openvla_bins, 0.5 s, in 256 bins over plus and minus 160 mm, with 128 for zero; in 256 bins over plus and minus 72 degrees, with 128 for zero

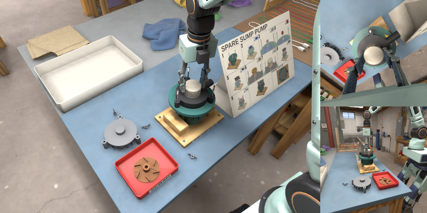R 112 -77 752, 2 64 77, 96 -23 16, 58. Base. Camera 724, -3 -65 -76

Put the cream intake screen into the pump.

128 128 128 127 128 128 135 128 128 128
